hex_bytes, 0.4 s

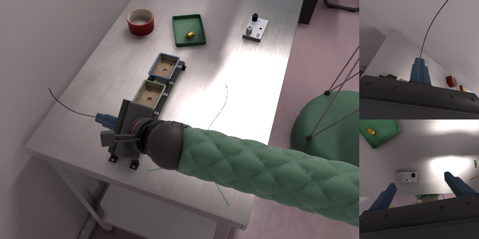R 193 519 931, 0 100 0, 18 0 98, 110. L -184 574 395, -76 37 54, 30 -54 79, 0. Camera 720, -2 83 56, 100 2 0

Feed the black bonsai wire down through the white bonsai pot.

8008008008008008000007B77B6811800800800FD9
